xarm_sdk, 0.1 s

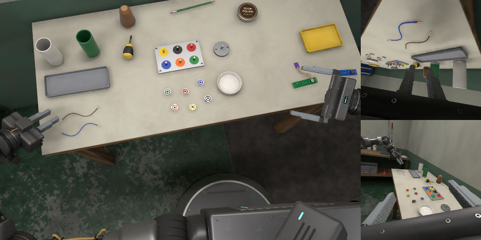R 422 -103 228, 29 95 -7, 88 -24 42, 110. L 431 612 95, 60 -54 -59, 69 72 5, 24. Camera 168 237 974, 25 -2 -97, -6 -100 1
right.set_servo_cartesian([421.6, -103.3, 228.0, 99.4, -64.7, 154.6])
right.set_gripper_position(850)
left.set_servo_cartesian([431.4, 612.2, 95.0, 175.1, 53.8, 132.4])
left.set_gripper_position(187)

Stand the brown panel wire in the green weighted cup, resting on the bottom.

right.set_servo_cartesian([421.6, -103.6, 228.0, 99.4, -64.7, 154.6])
left.set_servo_cartesian([419.5, 642.1, 64.9, 178.4, 46.8, 131.4])
